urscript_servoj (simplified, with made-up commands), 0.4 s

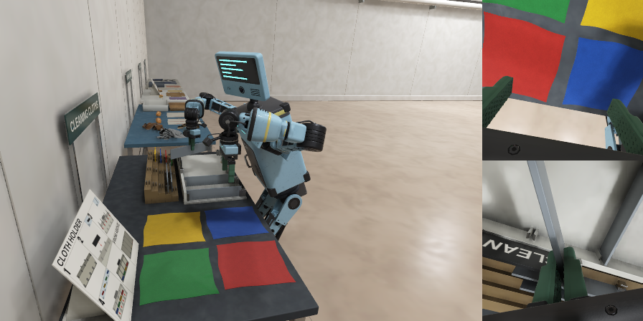R joints 134 47 -105 122 -78 83 40, 406 -192 195, 1 0 -100, -54 84 -1, 5. L joints 47 110 -8 112 114 -99 18, 329 500 311, 0 0 -100, 0 -100 0, 110. Torso joints 444. Base. Camera 547 1519 743, -24 -91 -34, -97 24 4
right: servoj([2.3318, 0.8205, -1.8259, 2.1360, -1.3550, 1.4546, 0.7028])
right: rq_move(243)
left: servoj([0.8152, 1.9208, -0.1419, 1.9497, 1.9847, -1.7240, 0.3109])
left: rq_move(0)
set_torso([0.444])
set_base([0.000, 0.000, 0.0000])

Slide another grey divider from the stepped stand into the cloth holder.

right: servoj([2.3953, 0.9638, -1.8621, 2.3192, -1.3442, 1.4567, 1.0094])
right: rq_move(254)
